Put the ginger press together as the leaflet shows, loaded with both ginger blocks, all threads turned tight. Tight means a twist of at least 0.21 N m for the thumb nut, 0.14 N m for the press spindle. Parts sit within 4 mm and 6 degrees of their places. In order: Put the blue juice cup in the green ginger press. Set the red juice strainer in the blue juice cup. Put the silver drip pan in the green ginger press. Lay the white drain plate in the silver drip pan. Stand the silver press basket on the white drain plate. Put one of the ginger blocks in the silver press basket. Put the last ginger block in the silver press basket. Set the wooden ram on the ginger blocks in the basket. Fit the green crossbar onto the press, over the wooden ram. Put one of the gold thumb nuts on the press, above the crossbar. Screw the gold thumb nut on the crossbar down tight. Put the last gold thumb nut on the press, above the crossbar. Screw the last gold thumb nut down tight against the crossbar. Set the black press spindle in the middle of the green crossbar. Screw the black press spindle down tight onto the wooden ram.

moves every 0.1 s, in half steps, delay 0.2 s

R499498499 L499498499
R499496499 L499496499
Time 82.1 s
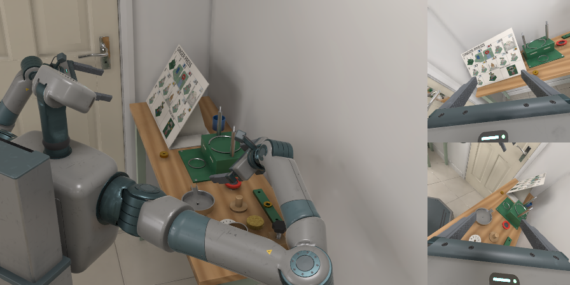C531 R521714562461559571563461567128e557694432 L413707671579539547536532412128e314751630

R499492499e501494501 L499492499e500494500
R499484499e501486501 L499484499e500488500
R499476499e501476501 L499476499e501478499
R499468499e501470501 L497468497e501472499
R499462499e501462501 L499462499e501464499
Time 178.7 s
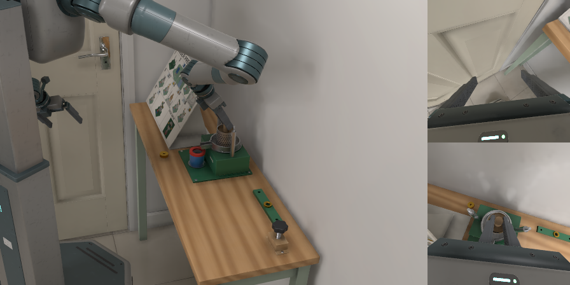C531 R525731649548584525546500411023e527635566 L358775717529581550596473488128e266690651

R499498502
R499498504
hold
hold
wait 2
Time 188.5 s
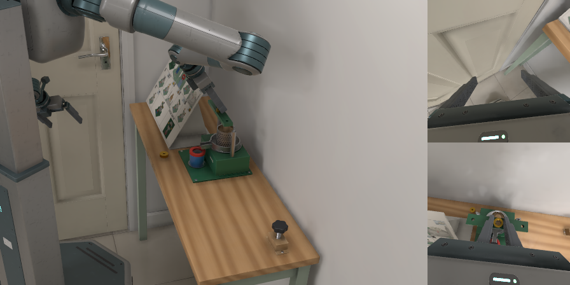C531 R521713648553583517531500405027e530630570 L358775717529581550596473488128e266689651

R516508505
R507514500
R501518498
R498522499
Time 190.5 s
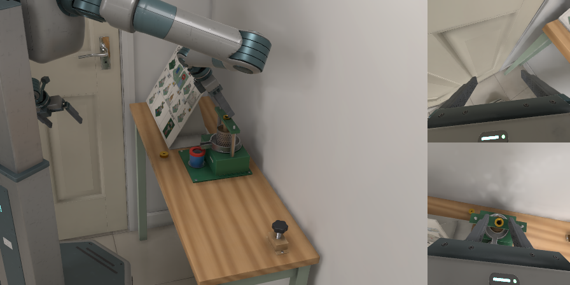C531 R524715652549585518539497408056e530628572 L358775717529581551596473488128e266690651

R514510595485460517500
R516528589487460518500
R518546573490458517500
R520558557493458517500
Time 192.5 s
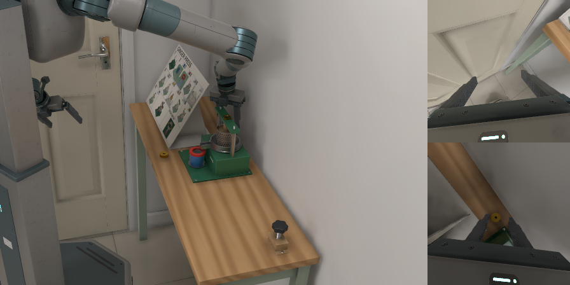C531 R528758691510599513591496458056e525642613 L358775717529581550596473488128e266689651

R494504501
hold
hold
hold
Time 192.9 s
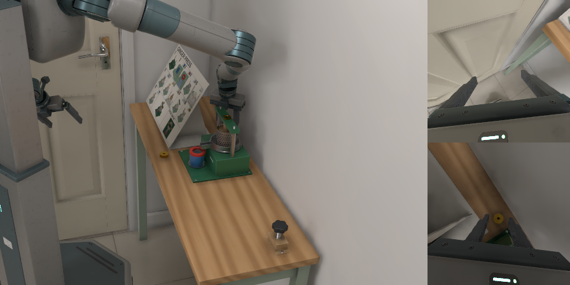C531 R527760691507599515592499460056e524643612 L358775717529581550596473488128e266689651

hold
R498516499502500501500
R501534498
R498546499
R500542500503500500500
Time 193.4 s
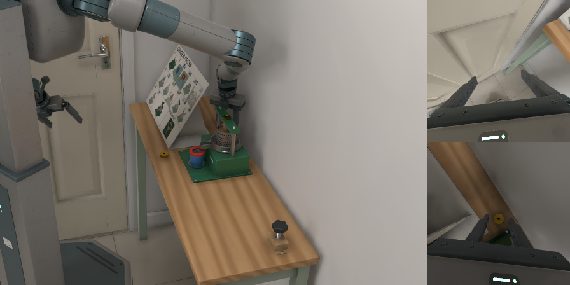C531 R527762691507599516592500460056e523645613 L358775717529581550596473488128e266689651

R498526499
hold
hold
hold
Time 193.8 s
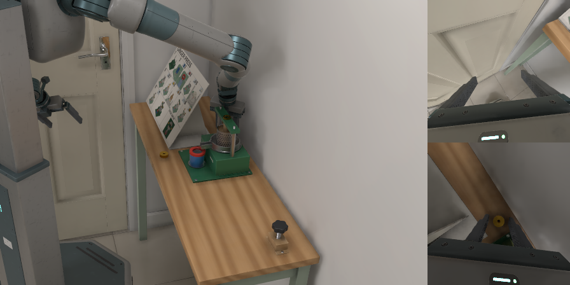C531 R527768691506598517592501460056e521648614 L358775717529581550596473488128e266689651

hold
R500498500500500500470
hold
hold
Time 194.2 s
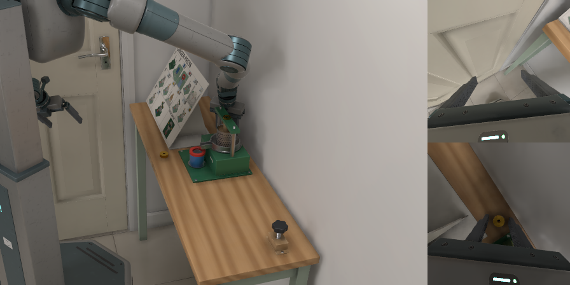C531 R527768691507598517592501460055e521648614 L358775717529581550596473488128e266689651

hold
R498494499
R498484499498500499495
R500470500500502497500
R503458500499504494500
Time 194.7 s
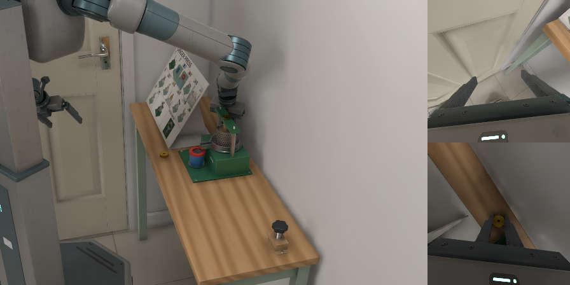C531 R527768691507598517592501460031e522648614 L358775717529581550596473488128e266689651

R507450498497508490500
R515444496500510487500e516466499
R520442493500510487500
R522446484503508490500
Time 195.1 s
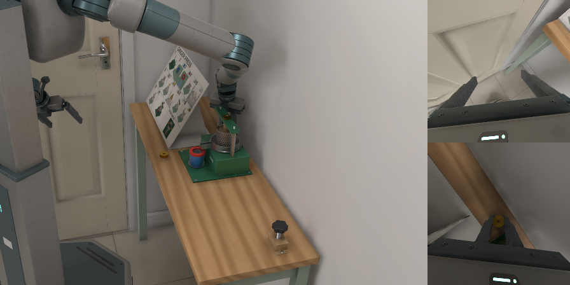C531 R528761691511598515590497457031e524643612 L358775717529581550596473488128e266689651

R519448474508508493500
R518452466510506497500
R516454462513504500500
R511454461513500502500
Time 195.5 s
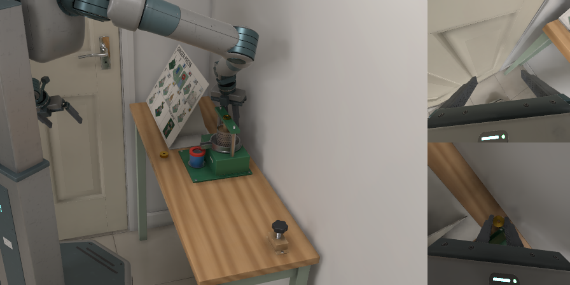C531 R532752689518597517588492452031e527638606 L358775717529581550596473488128e266689651

R504450461515500503500
R497434468514498505500
R489420472509496504500
R481400479501488506500
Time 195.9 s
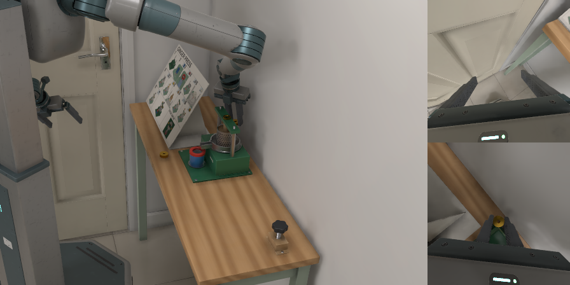C531 R534744682517595525587497451031e530633593 L358775717529581550596473488128e266689651

R477390478492482504500
R479388462486478505500
R482398437485478507500
R487420406487480508500
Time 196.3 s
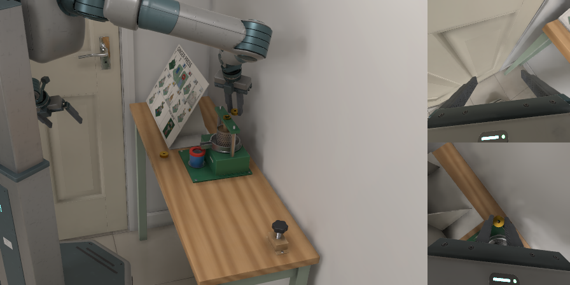C531 R531727678513596526591500457031e533622584 L358775717529581551596473488128e266689651

R488440384488482506500
R488458372492484504500
R490468368493486502500
R493474368496488502500
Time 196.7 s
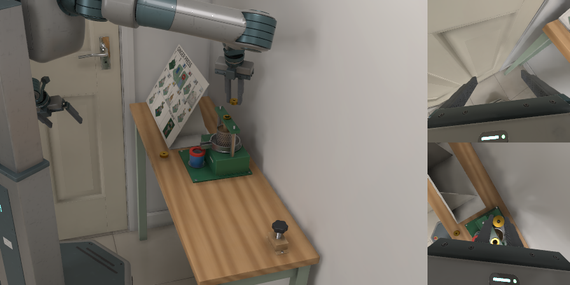C531 R529714662507598520595500468031e532615567 L358775717529581550596473488128e266689651

R496478370496488502500
R496488378496490502500
R495502392497490500500
R496526425
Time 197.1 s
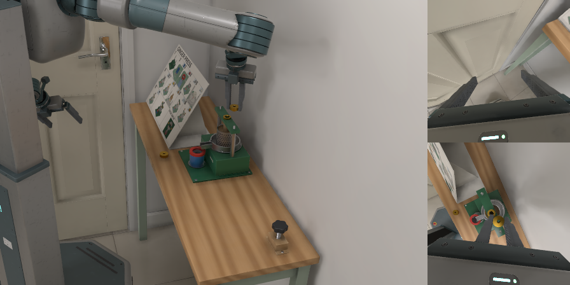C531 R529710639504598519597500476031e525610546 L358775717529581550596473488128e266689651

R498540459498496499500
R498538486
R500520497
hold
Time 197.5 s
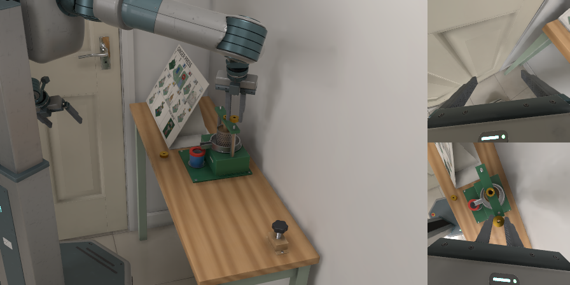C531 R528714627503598518598500480031e522610540 L358775717529581551596473488128e266690651

hold
R496498499
hold
R497498500
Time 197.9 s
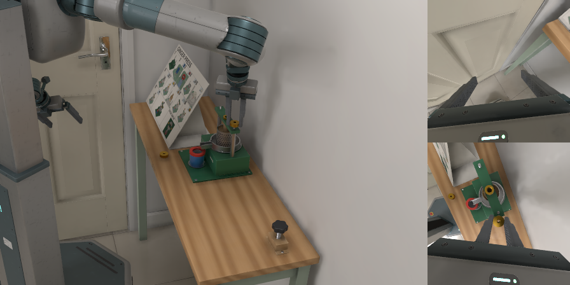C531 R529716627504598517598500480031e522610540 L358775717529581550596473488128e266689651

hold
hold
R497496510
R499498522
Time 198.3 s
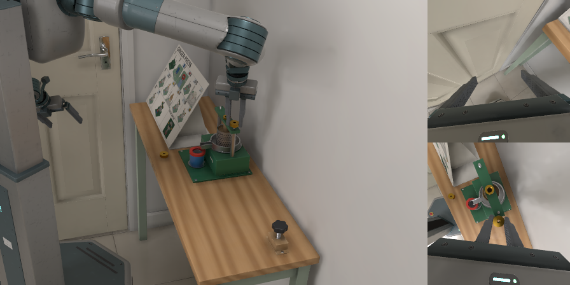C531 R529717627503598517598500480031e523610540 L359775717529581550596473488128e266690651

R500498530
R501500528
R500502520502500501500
R497506510
